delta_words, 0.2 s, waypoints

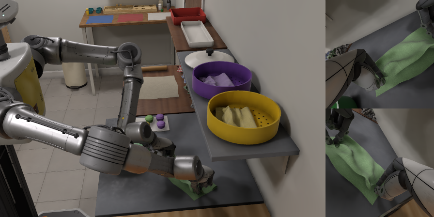R 114 902 843, 0 100 0, 60 0 80, 0, tips 17 43 133, 18 59 134, 7 47 71, -11 45 63. L -9 902 992, 0 100 0, -81 0 -59, 0, tips 17 -43 133, 18 -59 134, 7 -48 70, -11 -46 63. Base. Camera 919, -1 54 84, 100 3 0

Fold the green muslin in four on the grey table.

R left 3 near 3 tipaway 0 open 8t498490501i499509501m500500506r500498508 L left 3 down 2 near 2 tipaway 0 open 8t498510502i498490502m500501506r500502507 B500500500
